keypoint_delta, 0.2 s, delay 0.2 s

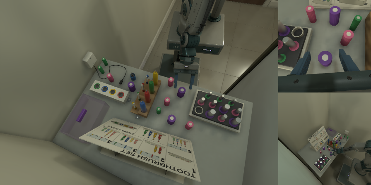R 149 678 344, -10 74 -66, -99 0 15, 64. Camera 775, -10 90 43, 99 11 0

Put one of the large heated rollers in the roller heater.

R499519495501500501501500501
